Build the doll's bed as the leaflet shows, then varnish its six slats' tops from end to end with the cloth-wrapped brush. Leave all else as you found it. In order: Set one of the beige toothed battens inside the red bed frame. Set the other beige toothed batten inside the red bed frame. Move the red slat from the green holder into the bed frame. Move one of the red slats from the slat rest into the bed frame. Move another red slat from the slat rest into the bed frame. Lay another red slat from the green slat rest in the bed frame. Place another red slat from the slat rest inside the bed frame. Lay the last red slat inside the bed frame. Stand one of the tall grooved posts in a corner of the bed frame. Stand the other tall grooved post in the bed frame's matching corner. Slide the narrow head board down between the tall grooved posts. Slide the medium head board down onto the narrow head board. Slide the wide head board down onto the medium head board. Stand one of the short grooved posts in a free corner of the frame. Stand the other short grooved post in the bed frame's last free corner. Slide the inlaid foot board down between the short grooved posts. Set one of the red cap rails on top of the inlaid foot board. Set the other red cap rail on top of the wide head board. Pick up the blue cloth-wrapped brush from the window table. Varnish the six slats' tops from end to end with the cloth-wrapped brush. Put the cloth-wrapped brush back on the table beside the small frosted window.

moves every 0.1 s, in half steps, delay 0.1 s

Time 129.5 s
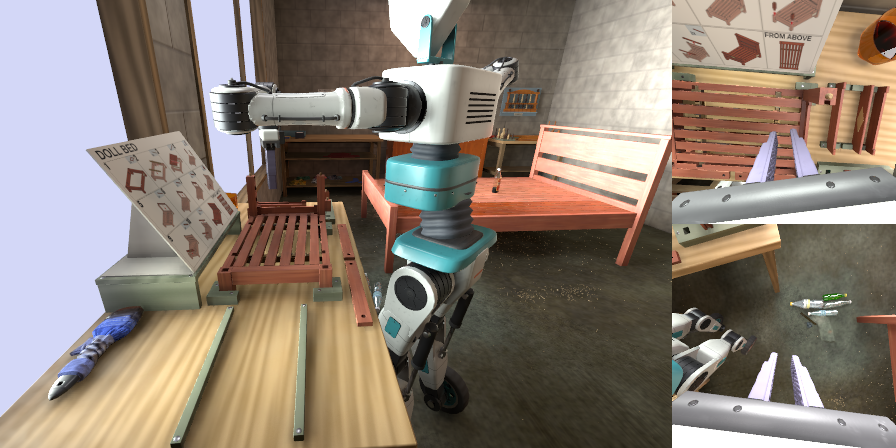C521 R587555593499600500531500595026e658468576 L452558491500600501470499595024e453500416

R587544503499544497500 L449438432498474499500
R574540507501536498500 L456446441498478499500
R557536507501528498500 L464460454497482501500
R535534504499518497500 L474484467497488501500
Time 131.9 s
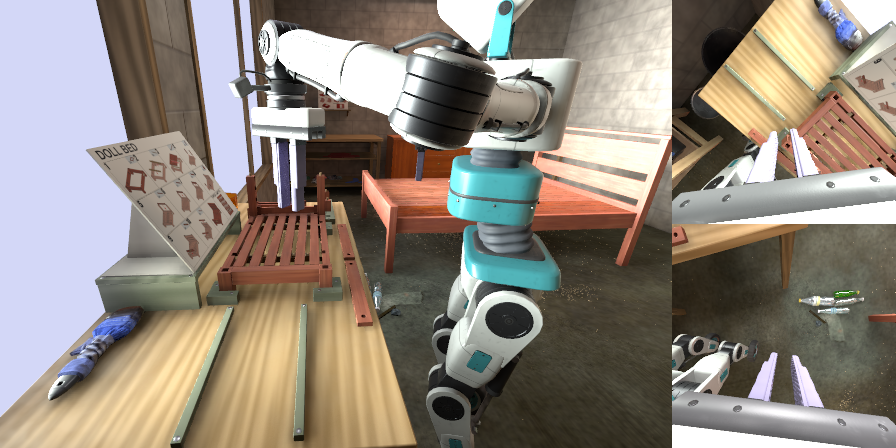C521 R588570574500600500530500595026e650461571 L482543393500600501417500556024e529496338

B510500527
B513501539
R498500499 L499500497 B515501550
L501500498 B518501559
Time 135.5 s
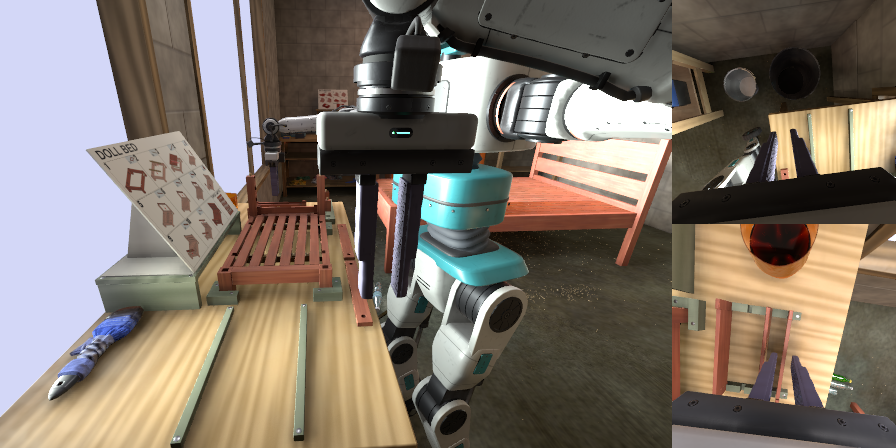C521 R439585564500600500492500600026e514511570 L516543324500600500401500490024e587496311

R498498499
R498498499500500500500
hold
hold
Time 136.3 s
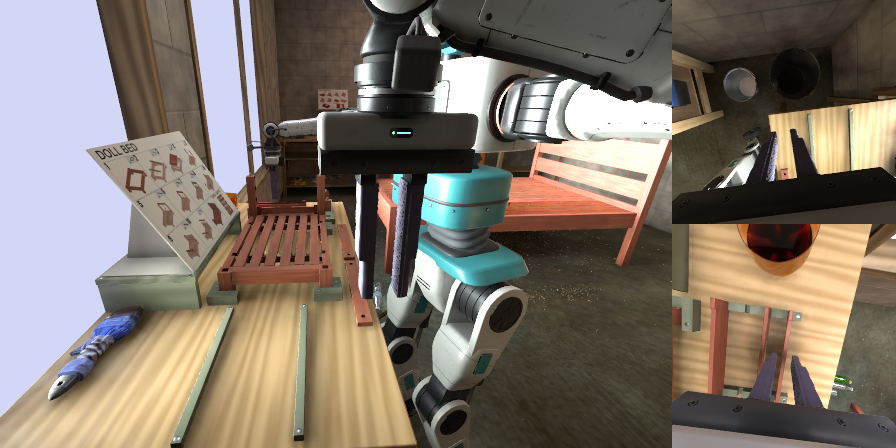C521 R439589564500600500492500600026e513513570 L516543324500600500401500490024e587496311

R502540501
R500530500
R500516500
hold
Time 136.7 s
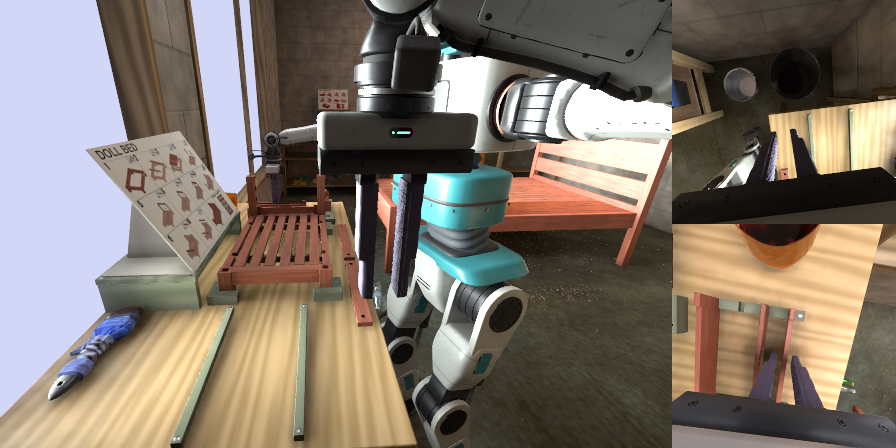C521 R439597564500600500492500600026e513517569 L516543324500600500401500490024e587496311

R500500500
R500500500
R500500500500500500474
hold
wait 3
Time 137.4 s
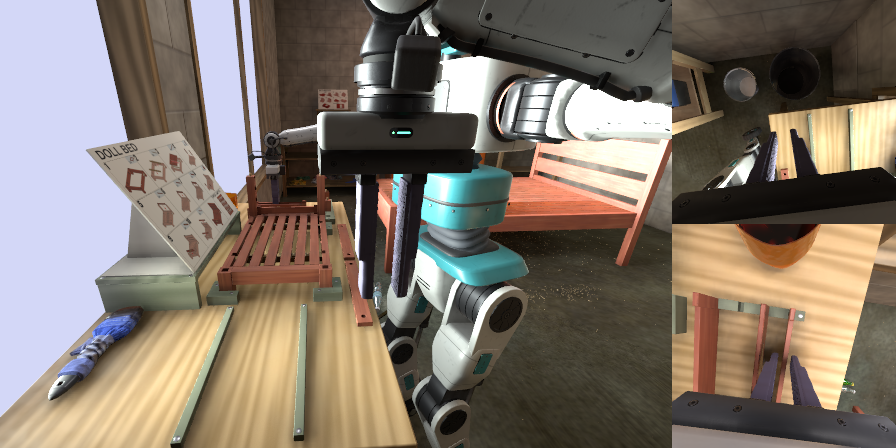C521 R439597564500600500492500600012e513517569 L516543324500600500401500490024e587496311

hold
R500496500
R501476498
R501450492
R509430471
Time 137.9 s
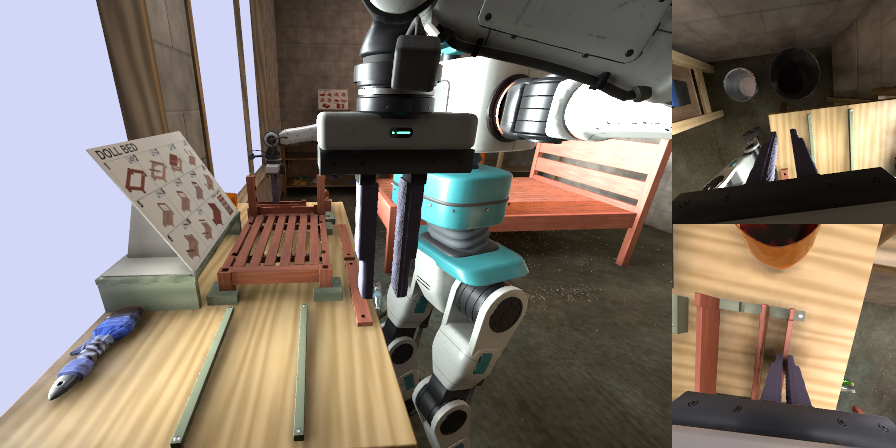C521 R439595564500600500492500600007e513516569 L516543324500600500401500490024e587496311

R516420446
R524416424498500499500
R529414411
R529414406
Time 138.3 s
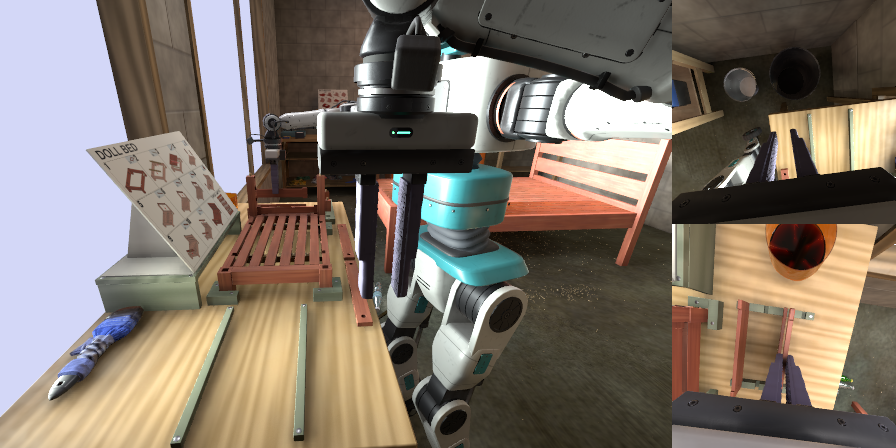C521 R442578553499600500492500600007e515505572 L516543324500600500401500490024e587496311

R527414405
R528416408
R527418410
R523430421
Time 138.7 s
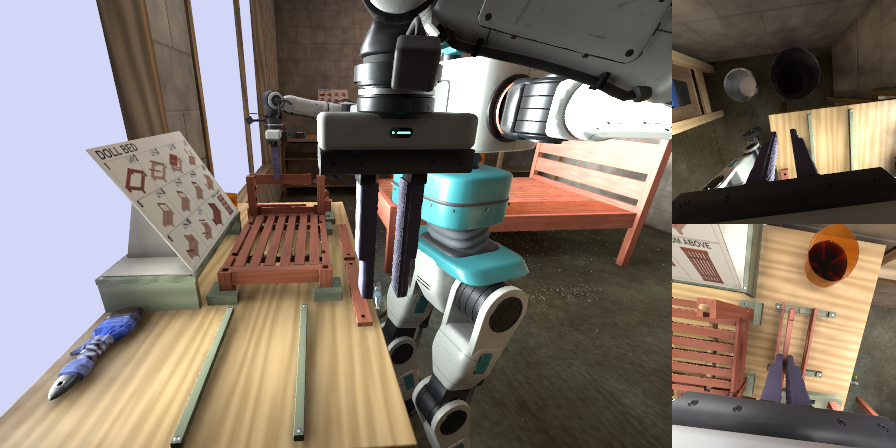C521 R447562536499600500492500600007e512508570 L516543324500600500401500490024e587496311

R518442434e456506470
R515448442e466470483
R517450442e471454487
R518452436e468456482
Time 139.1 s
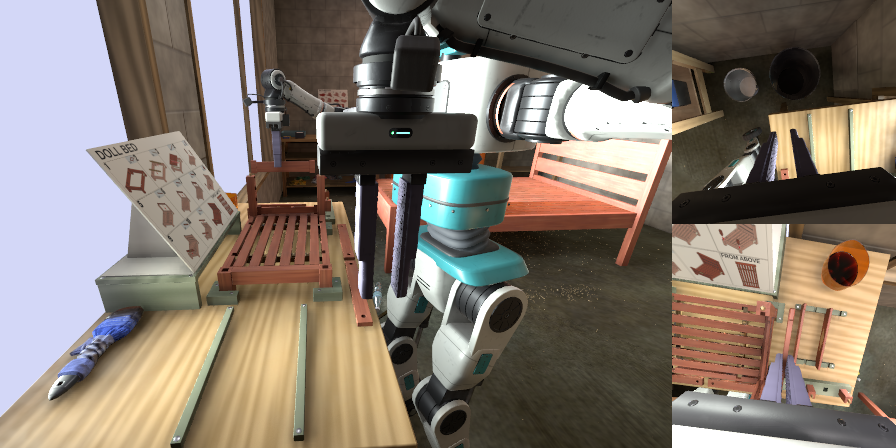C521 R453546518500600500492500600007e503510564 L516543324500600500401500490024e587496311

R514472445e479466488
R508508467
R505524487
R501516496
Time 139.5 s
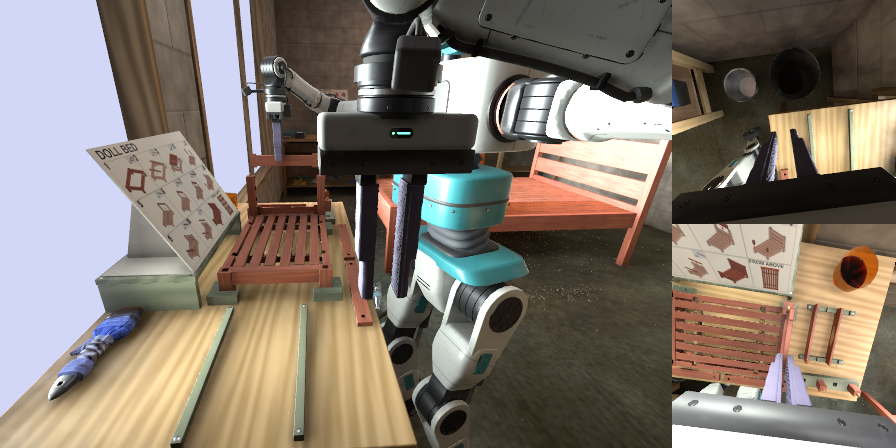C521 R456541507500600500492500600007e498504561 L516543324500600500401500490024e587496311

hold
hold
hold
hold
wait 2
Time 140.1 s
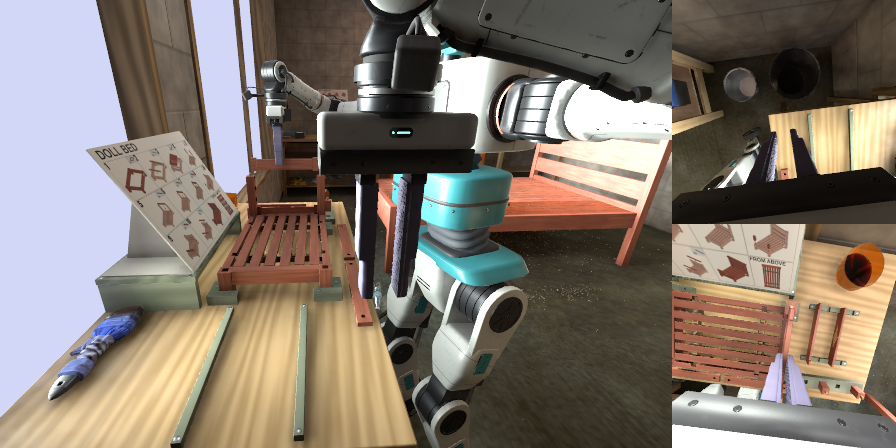C521 R456543507500600500492500600007e499504562 L516543324500600500401500490024e587496311

R500508500
R502516501502500501500
R502518501
R500516500
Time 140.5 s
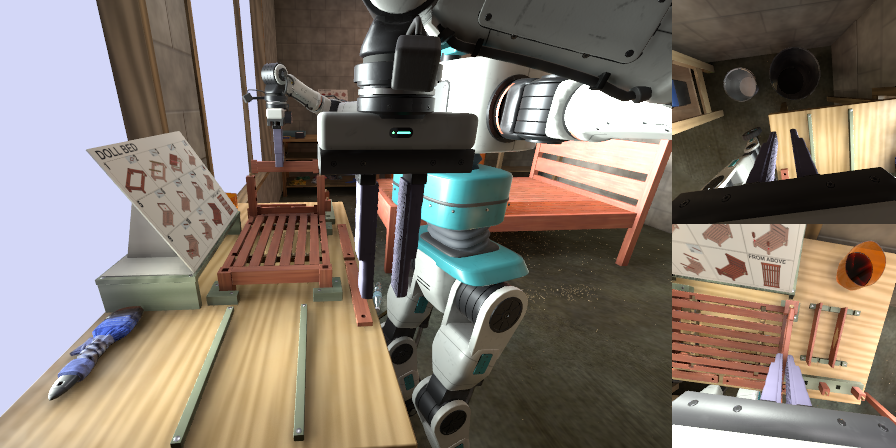C521 R456545507500600500492500600007e499505562 L516543324500600500401500490024e587496311

R500516500
R502522501
R502538501
R500554500
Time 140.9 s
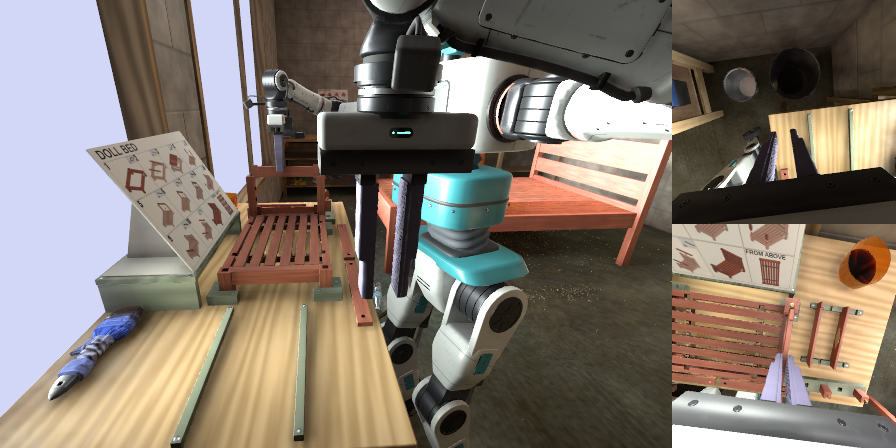C521 R456550507500600500492500600007e500505563 L516543324500600500401500490024e587496311

R498566499
R498572499
R500568500
R500558500500502500500
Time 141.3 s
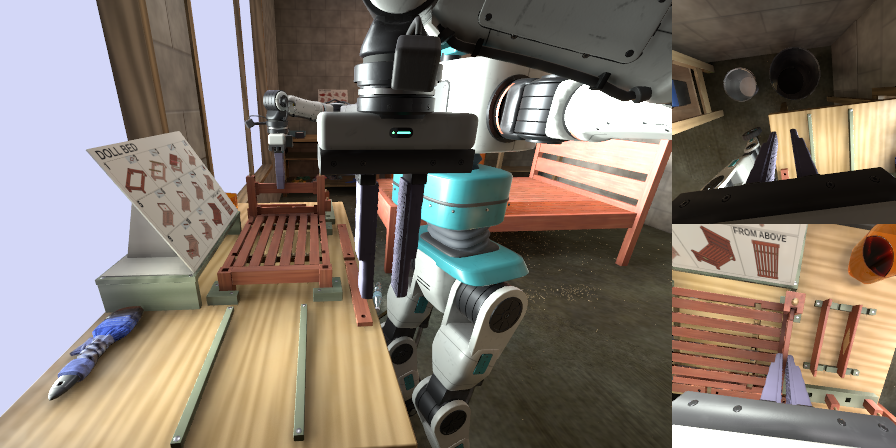C521 R456563507500600500492500600007e503507564 L516543324500600500401500490024e587496311

R500542500
R500526500
R500512500
hold
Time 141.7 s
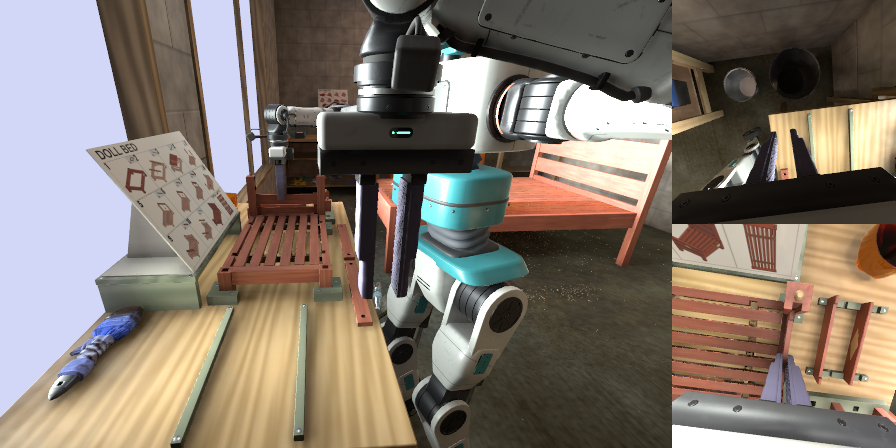C521 R456572507500600500493500600007e504509565 L516543324500600500401500490024e587496311

hold
R502502501500500500519
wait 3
R500502500
hold
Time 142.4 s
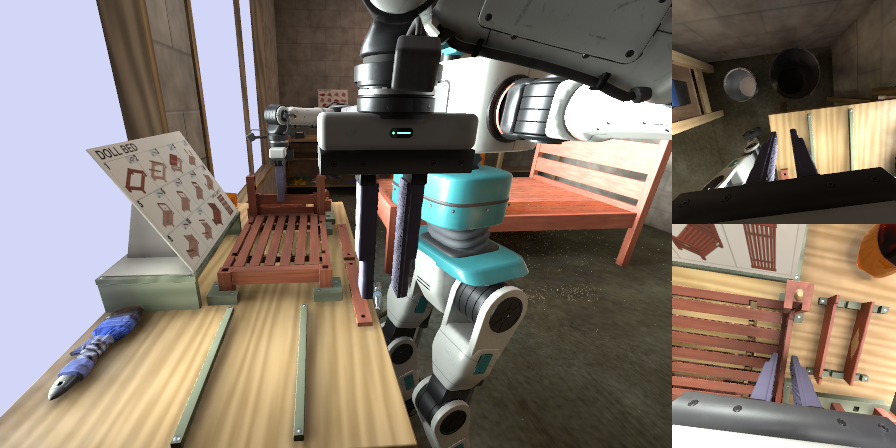C521 R456573507500600500493500600026e504509565 L516543324500600500401500490024e587496311

R501496498
R500476500
R497454503
R485452524
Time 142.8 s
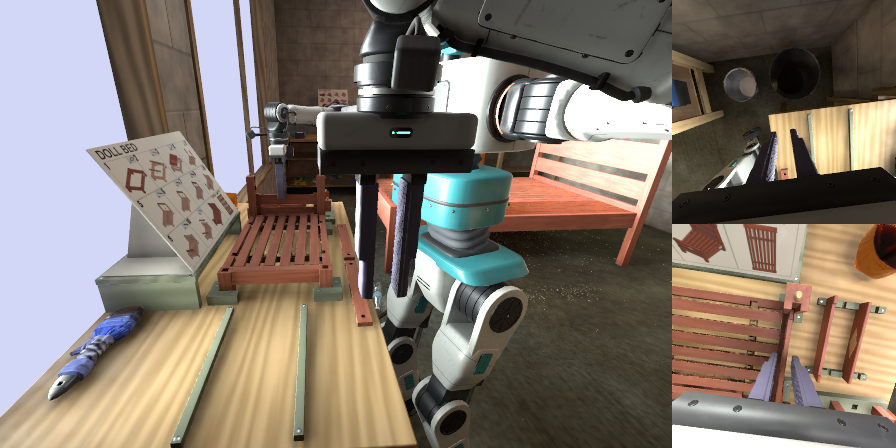C521 R456570507500600500493500600026e504508565 L516543324500600500401500490024e587496311

R468468550
R455506575
R446540587498500499500
R451558580
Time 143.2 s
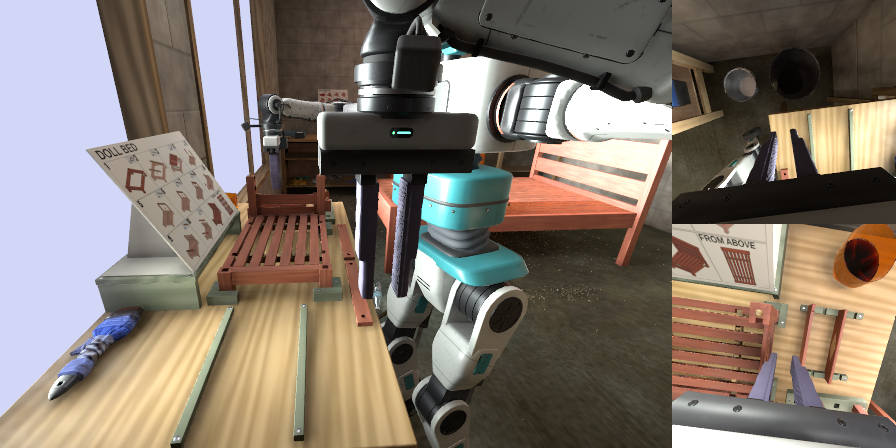C521 R449567519500600500492500600026e506506566 L516543324500600500401500490024e587496311

R462562562
R478556537
R491544514
R499524502
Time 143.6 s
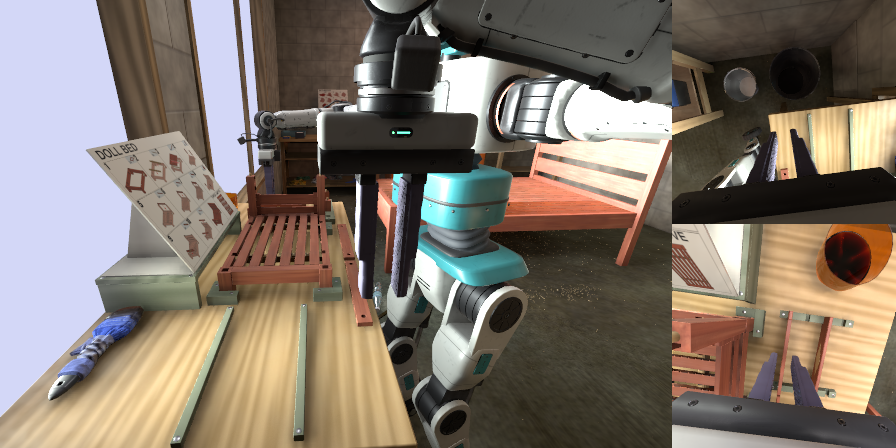C521 R442579531501600499492501600026e507507567 L516543324500600500401500490024e587496311

R500508500
hold
R500500500
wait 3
R500516500500498500500
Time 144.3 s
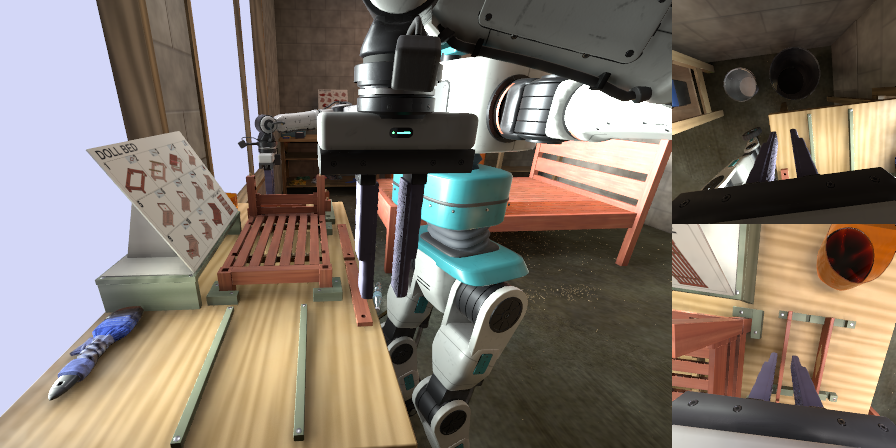C521 R442581531500600500492500600026e507508567 L516543324500600500401500490024e587496311

R500534500
R500544500
R500544500
R500538500
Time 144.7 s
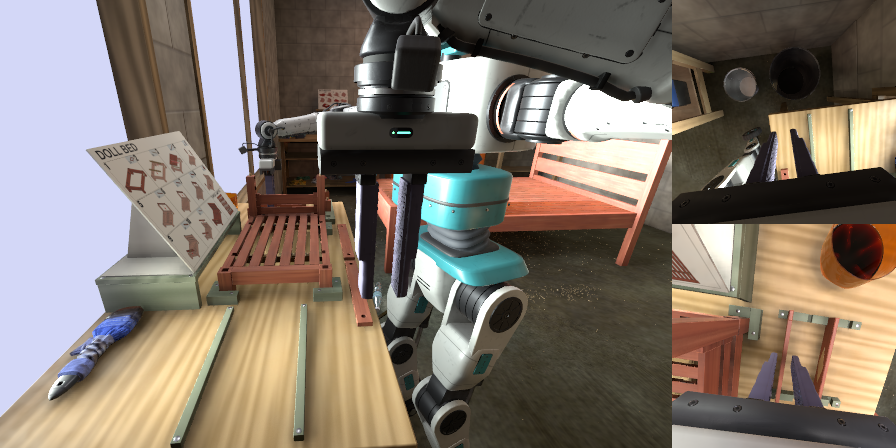C521 R442587531500600500492500600026e507509567 L516543324500600500401500490024e587496311

R500530500
R500516500
hold
hold
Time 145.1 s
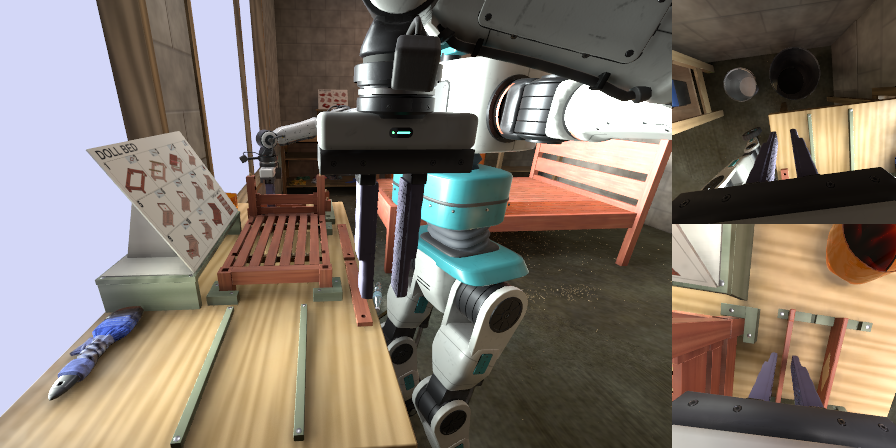C521 R442593531500600500492500600026e506511566 L516543324500600500401500490024e587496311

hold
R500500500500498500474
hold
hold
hold
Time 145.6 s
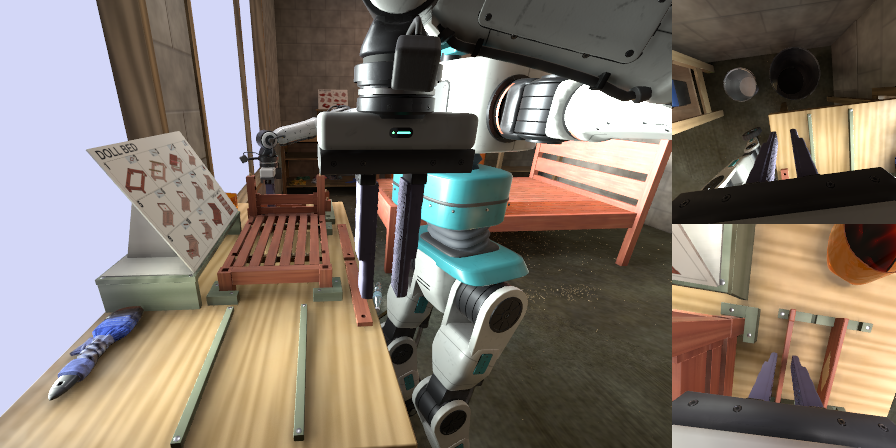C521 R442594531500600500491500600023e506511566 L516543324500600500401500490024e587496311

R500500500
hold
R500488500
R500466500
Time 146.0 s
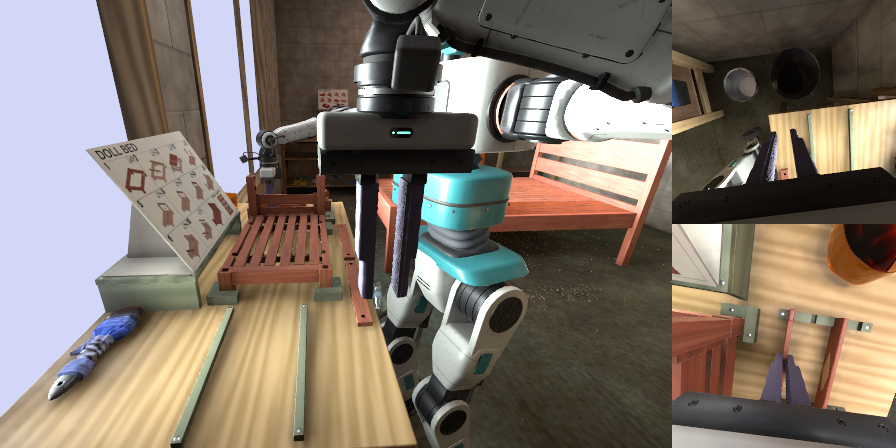C521 R442593531500600500491500600007e506511566 L516543324500600500401500490024e587496311

R501442496
R505422491
R511408481
R518398468
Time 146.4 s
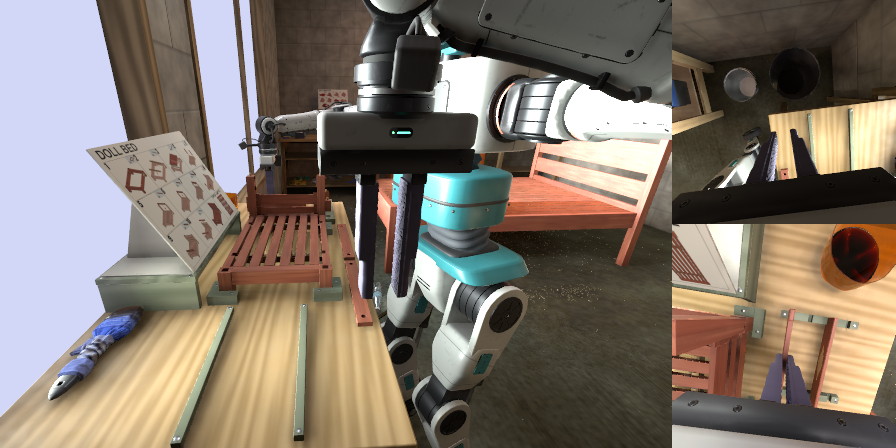C521 R442579529500600500491500600007e507508567 L516543324500600500401500490024e587496311

R524392460
R527392457e486486493
R528394453501502498500e479490488
R529396451
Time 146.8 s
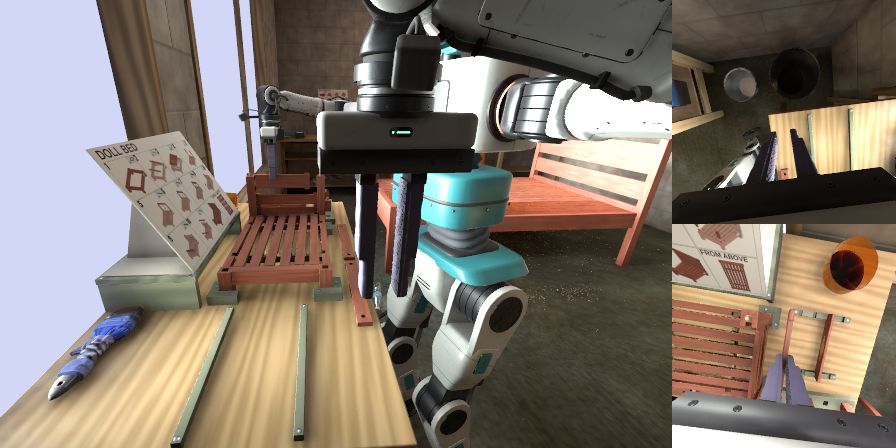C521 R448556521500600500491500600007e506504567 L516543324500600500401500490024e587496311

R529408451
R530428449e468492477
R527462457500500500500e480482486
R520498469
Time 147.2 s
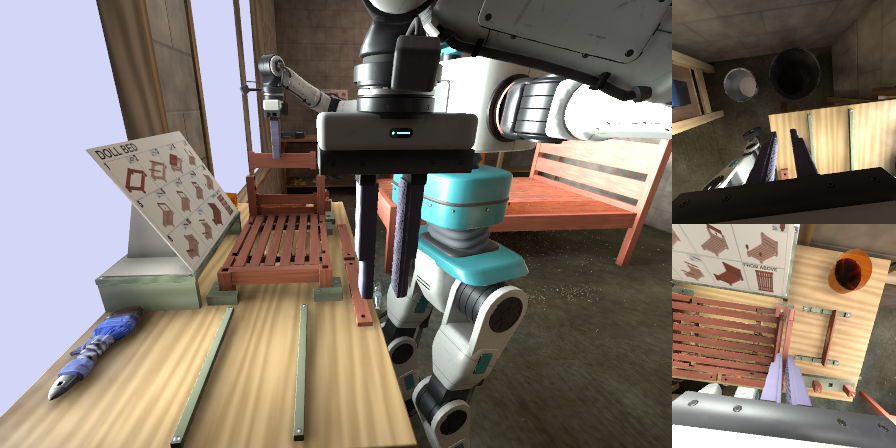C521 R453539511500600500492500600007e499503562 L516543324500600500401500490024e587496311

R511516483
R503512493
hold
hold
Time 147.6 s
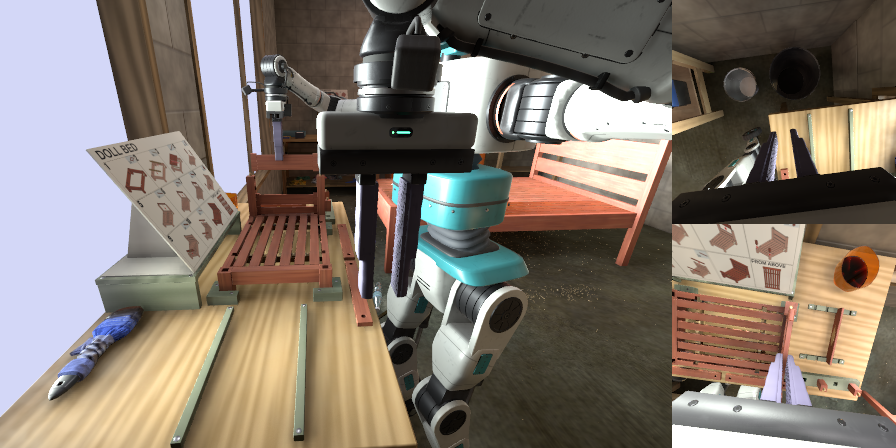C521 R456539507500600500492500600007e498502561 L516543324500600500401500490024e587496311

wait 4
R499506502
R499514502
R499516502
R500516500
